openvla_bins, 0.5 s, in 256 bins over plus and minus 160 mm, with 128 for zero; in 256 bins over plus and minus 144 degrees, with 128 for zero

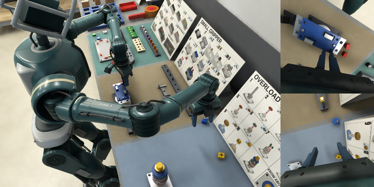R 257 115 1056, 7 72 69, 96 -23 14, 63. L -74 -55 1295, 10 71 70, -49 -58 66, 13. Base. Camera 938, -7 -72 -69

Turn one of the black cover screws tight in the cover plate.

128 128 128 128 128 128 145 124 127 130 124 90 92 30 128 128 128
